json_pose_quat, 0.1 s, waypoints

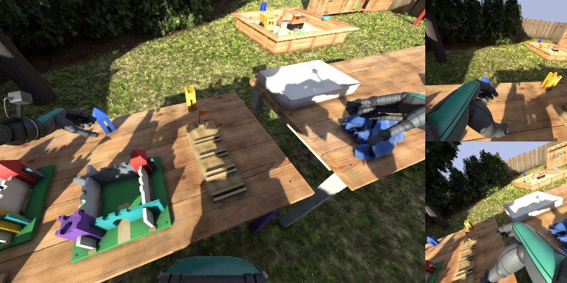R 416 -337 300, 14 81 -57, 98 -18 -1, 96, tips 15 -12 123, 21 106 124, 4 106 125, -13 107 122, -28 104 102. L 535 403 166, 33 -58 -75, -87 -49 -1, 63, tips 15 -8 125, 21 -85 125, 4 -86 125, -13 -86 122, -28 -88 109. Base. Head 0 41. Camera 147 0 550, 64 0 -77, 0 -100 0
{"right": {"position": [0.416, -0.337, 0.300], "rotation": [0.298, -0.681, -0.568, -0.352], "gripper": 0.096, "thumb": [0.015, -0.012, 0.123], "index": [0.021, 0.106, 0.124], "middle": [0.004, 0.106, 0.125], "ring": [-0.013, 0.107, 0.122], "little": [-0.028, 0.104, 0.102]}, "left": {"position": [0.535, 0.403, 0.166], "rotation": [0.176, 0.805, -0.476, 0.307], "gripper": 0.063, "thumb": [0.015, -0.008, 0.125], "index": [0.021, -0.085, 0.125], "middle": [0.004, -0.086, 0.125], "ring": [-0.013, -0.086, 0.122], "little": [-0.028, -0.088, 0.109]}, "base": [0.000, 0.000, 0.000], "head": [-0.001, 0.723]}

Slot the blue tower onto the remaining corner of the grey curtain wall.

{"right": {"position": [0.416, -0.337, 0.299], "rotation": [0.297, -0.681, -0.569, -0.352]}, "left": {"position": [0.571, 0.440, 0.163], "rotation": [0.162, 0.822, -0.449, 0.311], "index": [0.021, -0.085, 0.126], "little": [-0.028, -0.089, 0.109]}, "base": [-0.001, 0.000, 0.000], "head": [-0.001, 0.711]}
